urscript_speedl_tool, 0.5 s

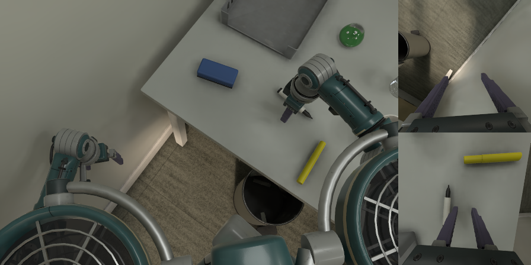R 243 808 292, 3 100 -2, -68 0 -73, 33. L -267 872 165, 0 100 0, -99 0 -17, 80. Camera 1605, 0 96 28, 100 0 0

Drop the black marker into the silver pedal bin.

speedl(in_tool([-0.019, -0.078, 0.014, -0.01, -0.11, 0.08]), a=5) # right
rq_move(151) # right
speedl(in_tool([0.000, 0.000, 0.000, 0.00, 0.00, 0.00]), a=5) # left
rq_move(0) # left
